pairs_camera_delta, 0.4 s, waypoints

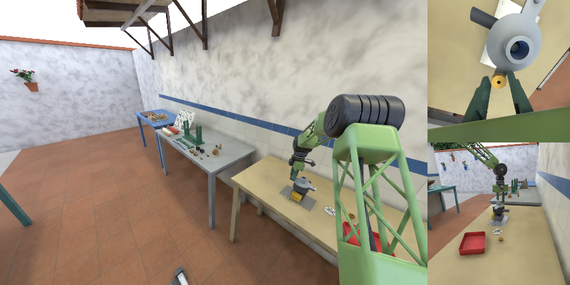R 519 227 936, 0 90 43, -22 42 -88, 34. Base. Camera 740, 0 -90 -43

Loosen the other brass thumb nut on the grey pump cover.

position x=+0 y=+0 z=+0 rotation rx=+0.0 ry=+35.0 rz=+16.9
